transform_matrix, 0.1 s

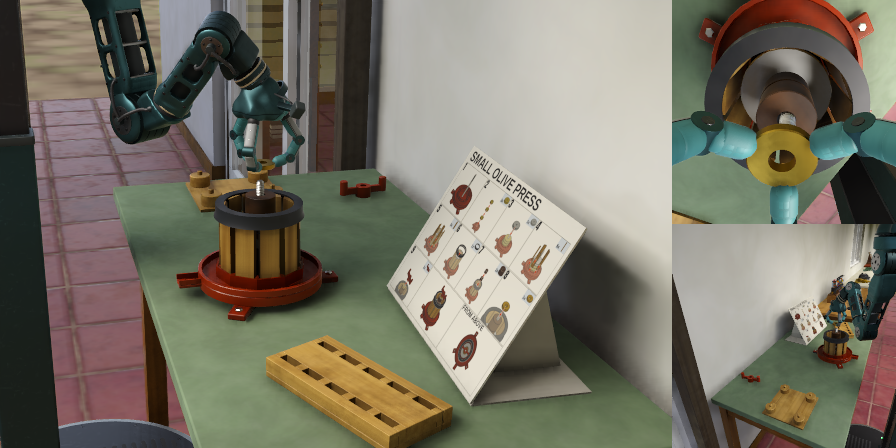R 304 -249 227, 1 0 -100, -100 7 -1, 37, tips 0 -27 136, 23 13 136, -23 13 136. Base. Camera -128 -1801 723, 32 88 -35, 94 -34 3
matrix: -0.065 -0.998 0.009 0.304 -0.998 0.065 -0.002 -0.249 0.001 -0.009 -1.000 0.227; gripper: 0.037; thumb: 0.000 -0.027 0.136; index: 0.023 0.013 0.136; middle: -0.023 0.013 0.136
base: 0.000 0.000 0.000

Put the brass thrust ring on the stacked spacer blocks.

matrix: -0.065 -0.998 0.003 0.301 -0.998 0.065 -0.002 -0.249 0.001 -0.003 -1.000 0.225; gripper: 0.022; thumb: 0.000 -0.020 0.132; index: 0.013 0.008 0.130; middle: -0.012 0.007 0.130
